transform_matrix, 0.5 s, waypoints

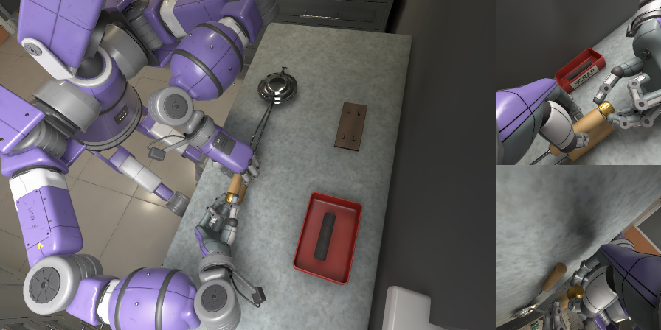R 499 -73 65, -22 98 0, -76 -17 -63, 18, tips 13 29 124, 25 61 127, 5 62 125, -10 42 56. L 487 -17 71, 0 -1 -100, -99 -14 0, 18, tips 15 -28 124, 21 -62 126, 4 -61 125, -12 -60 122. Base. Camera 714 -173 633, -35 30 -89, 84 52 -16
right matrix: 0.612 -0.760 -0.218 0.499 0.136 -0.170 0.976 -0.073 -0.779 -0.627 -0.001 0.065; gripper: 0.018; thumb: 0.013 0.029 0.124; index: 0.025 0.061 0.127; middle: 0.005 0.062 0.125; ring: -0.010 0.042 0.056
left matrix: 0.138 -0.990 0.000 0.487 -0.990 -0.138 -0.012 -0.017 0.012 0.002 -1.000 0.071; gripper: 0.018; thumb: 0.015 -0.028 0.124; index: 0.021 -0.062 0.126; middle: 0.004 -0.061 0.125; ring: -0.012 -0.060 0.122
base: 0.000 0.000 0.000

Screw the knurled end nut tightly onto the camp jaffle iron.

right matrix: 0.973 0.059 -0.222 0.498 0.222 0.017 0.975 -0.073 0.061 -0.998 0.003 0.064; gripper: 0.029; thumb: 0.015 0.025 0.124; index: 0.024 0.070 0.125; middle: 0.007 0.069 0.125; ring: -0.010 0.040 0.065
left matrix: 0.139 -0.990 0.000 0.486 -0.990 -0.139 -0.012 -0.017 0.012 0.002 -1.000 0.071; gripper: 0.004; thumb: 0.016 -0.042 0.120; index: 0.021 -0.054 0.123; middle: 0.005 -0.057 0.124; ring: -0.013 -0.058 0.121
